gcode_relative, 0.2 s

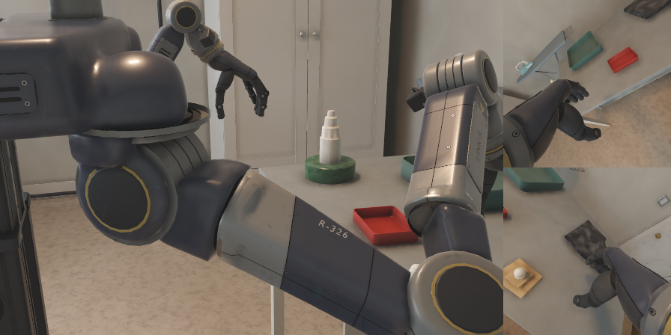R 562 -139 993, 0 1 -100, 99 15 0, 72, tips 15 3 125, 21 90 126, 4 90 125, -12 91 122, -28 93 108. L 348 445 1049, 0 0 -100, -100 0 0, 73, tips 15 -3 124, 21 -91 125, 4 -91 125, -12 -92 122, -28 -93 108. Base. Camera 44 -728 1312, 25 92 -31, 96 -27 -2

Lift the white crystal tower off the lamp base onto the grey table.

T1 G91 G1 X0.2 Y0.5 Z0.0 A0.0 B0.0 C0.0 S71.7
T2 G91 G1 X0.1 Y0.0 Z-0.7 A0.0 B0.0 C0.0 S73.7
M100 (base) 3.2 23.9 -0.1
